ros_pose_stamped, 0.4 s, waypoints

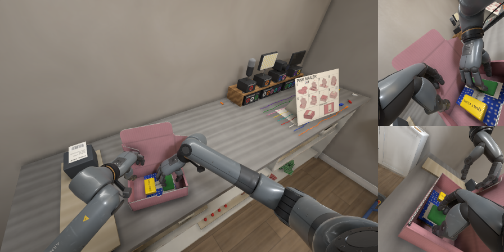R 513 -58 844, 0 5 -100, 4 100 5, 39, tips 16 19 124, 26 75 125, 6 75 124, -15 75 121. L 543 63 939, 26 -15 -95, -82 48 -30, 39, tips 17 -19 124, 26 -75 125, 6 -74 125, -15 -75 121. Base. Camera 130 -25 1476, 73 -22 -65, -29 -96 0
right_pose: {position: {x: 0.5125, y: -0.0585, z: 0.8443}, orientation: {x: -0.022, y: -0.999, z: -0.025, w: 0.002}}
right_gripper: {position: 0.0394}
right_thumb: {thumb_x: 0.0164, thumb_y: 0.0189, thumb_z: 0.1236}
right_index: {index_x: 0.0261, index_y: 0.0748, index_z: 0.1246}
right_middle: {middle_x: 0.0056, middle_y: 0.0749, middle_z: 0.1243}
right_ring: {ring_x: -0.0151, ring_y: 0.0751, ring_z: 0.1207}
left_pose: {position: {x: 0.5425, y: 0.0634, z: 0.9386}, orientation: {x: -0.492, y: 0.857, z: -0.133, w: 0.075}}
left_gripper: {position: 0.0390}
left_thumb: {thumb_x: 0.0170, thumb_y: -0.0189, thumb_z: 0.1236}
left_index: {index_x: 0.0261, index_y: -0.0747, index_z: 0.1246}
left_middle: {middle_x: 0.0056, middle_y: -0.0741, middle_z: 0.1247}
left_ring: {ring_x: -0.0151, ring_y: -0.0752, ring_z: 0.1210}
base: {forward: 0.0000, left: 0.0000, turn_left: 0.000}

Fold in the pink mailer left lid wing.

right_pose: {position: {x: 0.5116, y: -0.0584, z: 0.8385}, orientation: {x: -0.021, y: -1.000, z: -0.020, w: 0.005}}
right_gripper: {position: 0.0415}
right_thumb: {thumb_x: 0.0165, thumb_y: 0.0187, thumb_z: 0.1236}
right_index: {index_x: 0.0260, index_y: 0.0766, index_z: 0.1251}
right_middle: {middle_x: 0.0056, middle_y: 0.0772, middle_z: 0.1259}
right_ring: {ring_x: -0.0149, ring_y: 0.0743, ring_z: 0.1207}
left_pose: {position: {x: 0.5481, y: 0.0778, z: 0.9376}, orientation: {x: -0.507, y: 0.849, z: -0.129, w: 0.074}}
left_gripper: {position: 0.0402}
left_thumb: {thumb_x: 0.0171, thumb_y: -0.0187, thumb_z: 0.1242}
left_index: {index_x: 0.0261, index_y: -0.0746, index_z: 0.1244}
left_middle: {middle_x: 0.0056, middle_y: -0.0748, middle_z: 0.1253}
left_ring: {ring_x: -0.0152, ring_y: -0.0757, ring_z: 0.1209}
